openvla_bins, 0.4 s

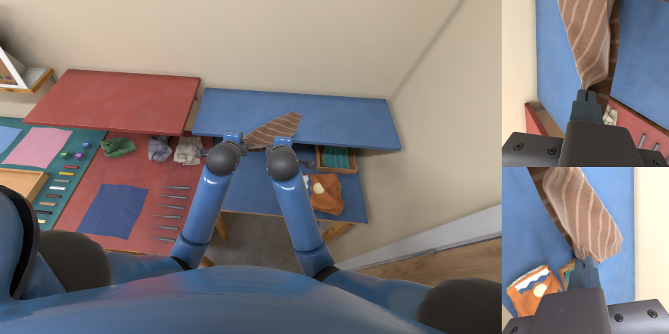R 98 -72 716, 10 -31 95, 9 -94 -32, 2. L -45 -85 724, 11 -30 95, -9 95 31, 2. Base. Camera 1755, 0 -52 -86

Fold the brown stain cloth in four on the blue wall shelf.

125 153 118 126 129 129 0 124 152 119 124 127 129 0 128 128 128
